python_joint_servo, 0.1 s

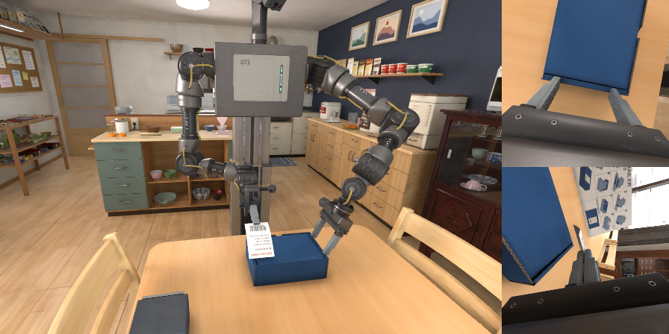R joints 1 8 -71 97 69 -23 -88, 433 -58 868, 94 3 -34, 34 1 94, 0. L joints 57 35 -98 87 -41 -7 43, 459 157 795, 1 -44 -90, -100 -3 0, 84. Torso joints 862. Base. Camera 1139 -186 1290, -94 14 -31, 14 99 2
right.servo_j([0.019, 0.148, -1.248, 1.690, 1.204, -0.407, -1.530])
right.gripper.move(0.000)
left.servo_j([0.989, 0.611, -1.702, 1.521, -0.716, -0.123, 0.751])
left.gripper.move(0.084)
torso.move(0.862)
base.move(0.000, 0.000, 0.000)

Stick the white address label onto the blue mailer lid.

right.servo_j([-0.007, 0.005, -1.227, 1.560, 1.189, -0.342, -1.554])
left.servo_j([0.977, 0.593, -1.712, 1.489, -0.711, -0.134, 0.743])
